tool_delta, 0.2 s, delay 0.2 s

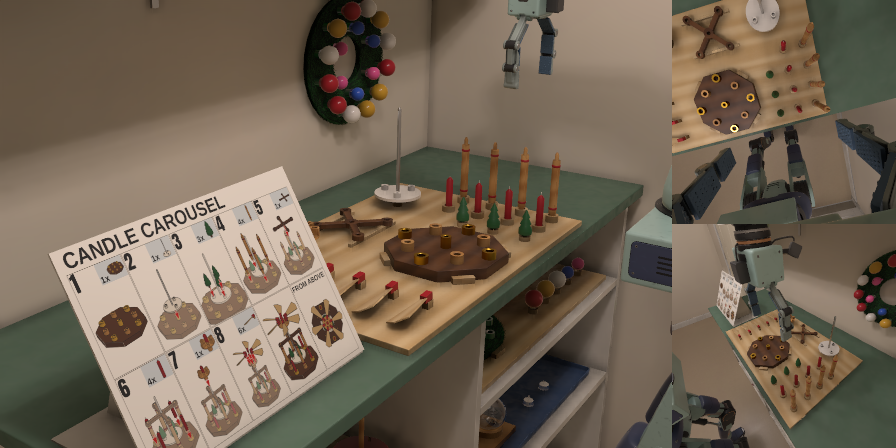R 356 330 1644, 1 100 1, 58 -1 81, 138. Base. Camera 649, 0 35 94, 100 0 0

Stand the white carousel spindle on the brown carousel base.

R516504512498499500500 B500500500
